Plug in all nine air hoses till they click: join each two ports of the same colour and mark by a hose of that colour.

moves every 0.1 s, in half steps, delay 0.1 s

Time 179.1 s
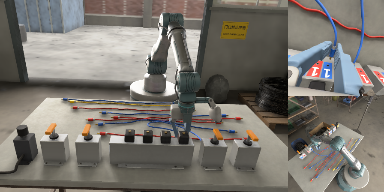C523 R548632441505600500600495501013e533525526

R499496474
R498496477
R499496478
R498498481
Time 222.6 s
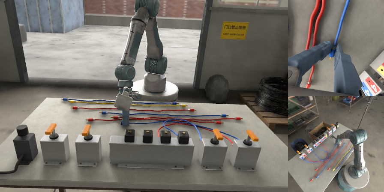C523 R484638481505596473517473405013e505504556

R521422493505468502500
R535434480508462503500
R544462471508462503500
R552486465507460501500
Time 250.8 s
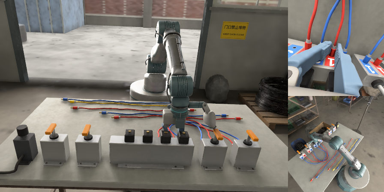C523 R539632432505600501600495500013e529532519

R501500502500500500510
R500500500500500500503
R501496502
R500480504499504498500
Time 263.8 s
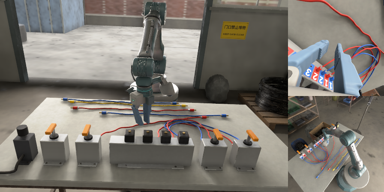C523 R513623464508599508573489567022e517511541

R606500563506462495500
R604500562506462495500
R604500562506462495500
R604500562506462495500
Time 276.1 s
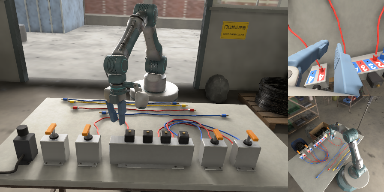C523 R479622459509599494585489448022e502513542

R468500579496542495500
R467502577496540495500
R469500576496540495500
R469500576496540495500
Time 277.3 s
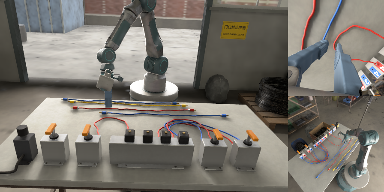C523 R458628504505596474516473405022e500499573

R485524540498520501500
R494512520500510500500
hold
hold
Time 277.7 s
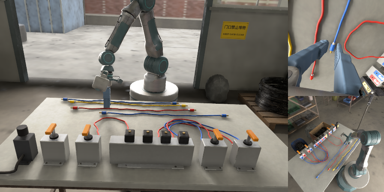C523 R456631509503596472507472404022e498499574

R503498501501500502500
hold
hold
hold
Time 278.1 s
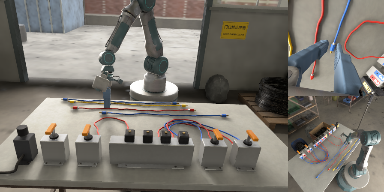C523 R456631509502596473507473404022e499499574

R499510498500502500500
R498522492500504500500
R497534488500504500500
R499536487498504501500
R500534491
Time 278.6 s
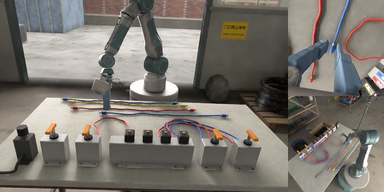C523 R455637507502596473505473404022e495501569

R504526494
R503512497500500500500
R504508498500500500495
hold
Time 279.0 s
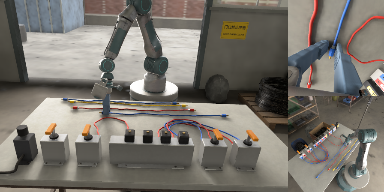C523 R455640506501596473504473404022e493502567

R503506497
hold
R502502499498500501492
R502502499498500501492
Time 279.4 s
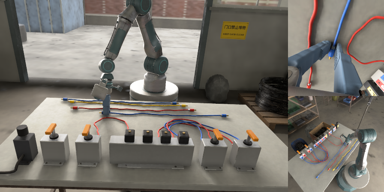C523 R455641506501596473504473404014e493503566

R502502499500500500493
R502502499500500500493
R502502499500500500493
hold
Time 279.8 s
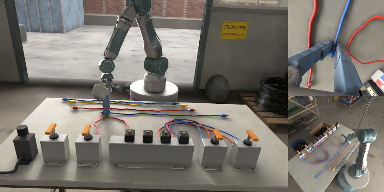C523 R455641506501596473504473404013e493503566

hold
hold
R502484499500496500500
R501464497500490500500
R501436493503478501500
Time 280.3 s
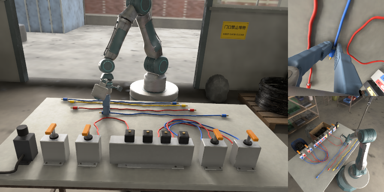C523 R455639506502596473506473404013e494502568

R501422484505470502500
R499436470507464501500
R498462457507462501500
R497484446507460501500
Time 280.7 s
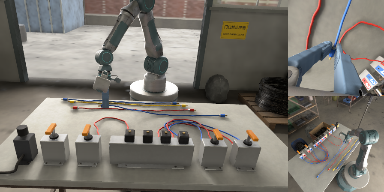C523 R455627502506597478526477406013e497501569

R497490442505460502500
R497494442505460502500
R497494442506462504500
R497494442504462505500
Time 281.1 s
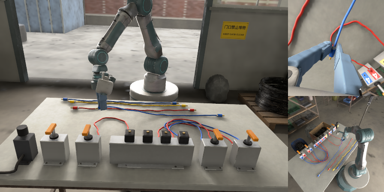C523 R454626490510598485552482416013e493505559

R497494440504462505500
R495494441504460505500
R495494441504460505500
R496494443503462505500
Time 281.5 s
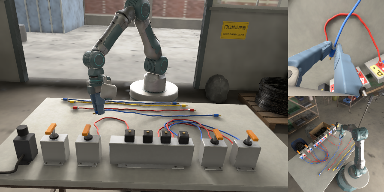C523 R453625477510599492573487433013e491511550

R496494443503462505500
R495494441503460505500
R497494440503460507500
R495494441502462508500
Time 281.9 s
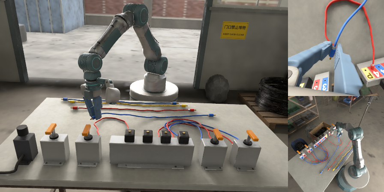C523 R452624465508600496589491455013e489518541

R497492440502462508500
R495494441501462506500
R497500440501462506500
R496516443501466506500
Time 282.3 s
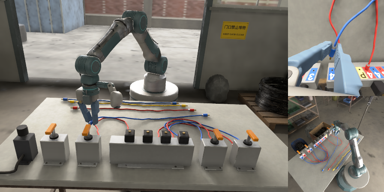C523 R451624453504600500598496481013e489527532

R498532448501470506500
R499538461500480504500
R501532473497488503500
R500518487496494502500
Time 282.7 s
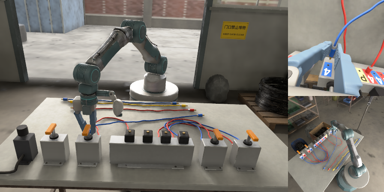C523 R451630443501600501600500499013e488535524

hold
hold
hold
hold
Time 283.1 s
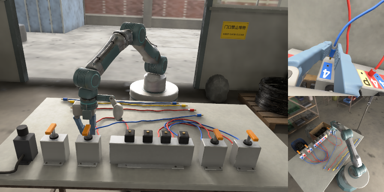C523 R451632442500600500600500501013e488536524

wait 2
R502496490
R502494479
R502496471
R501496473
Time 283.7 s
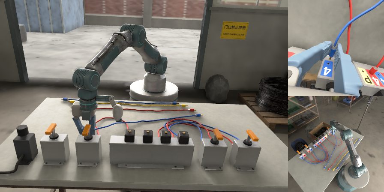C523 R451632438500600500600500501013e488539522

R500496476
R502496479
R502496481
R501496484
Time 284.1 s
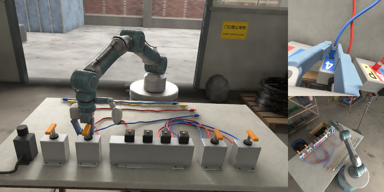C523 R450632434500600500600500501013e487544519

R502498486
R502498490
hold
hold
R502498486
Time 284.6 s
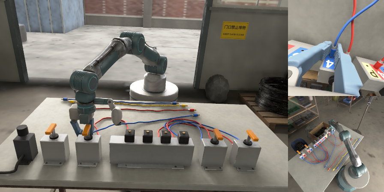C523 R450632433500600500600500500013e487546518

R502498479496498500500
R502498475
R502498471
R502498471
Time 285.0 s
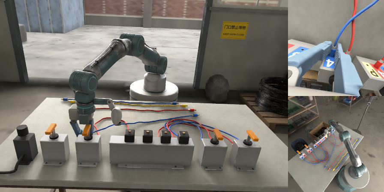C523 R450632431501600501600499501013e487549516

hold
hold
R502498490496500500500
R502498499498500501500
